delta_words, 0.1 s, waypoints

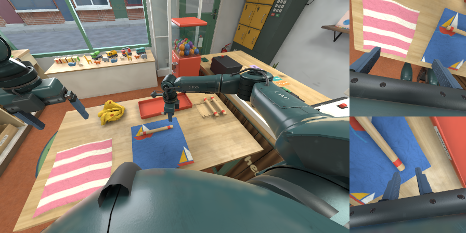R -22 482 433, 0 100 1, 9 -1 100, 33. L -343 273 232, 0 100 0, 94 0 34, 110. Base. Head -20 48. Camera 1360, 0 74 67, 100 0 0

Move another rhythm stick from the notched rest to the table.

R right 35 up 7 away 18 cw 9 open 5 L right 0 B500500500 E498500
